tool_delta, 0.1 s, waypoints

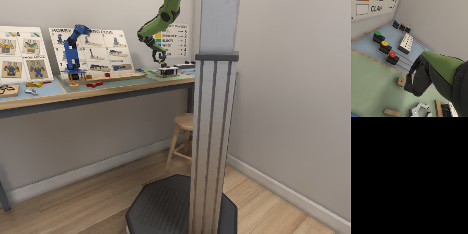R -108 132 1370, 6 100 2, 88 -6 47, 3, tips 18 33 107, 18 58 108, 6 44 64, -10 42 56. Base. Camera 990, 0 37 93, 100 0 0

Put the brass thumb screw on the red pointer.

R499503459495498500497t500503498i501495498m500501499r500501500 B500500500
